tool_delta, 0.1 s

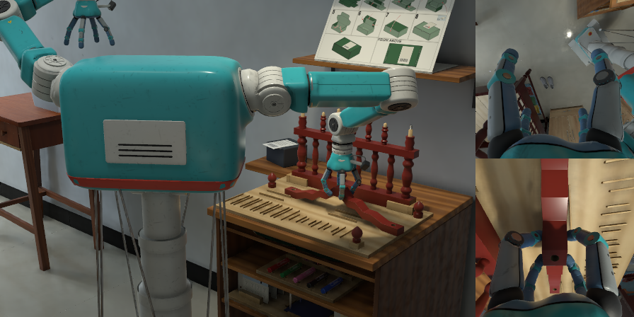R 303 669 1798, 0 100 0, -100 0 7, 46, tips 0 -30 123, 29 0 123, 0 30 123, -30 0 123. L -463 242 2003, 0 100 0, 99 0 -11, 126, tips 0 73 123, 73 0 123, 0 -73 123, -73 0 123. Base. Camera 746, 0 30 95, 100 1 0

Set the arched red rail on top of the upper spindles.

R500500500500500500481t500526488i465500481m500466482r535500481 B500500500
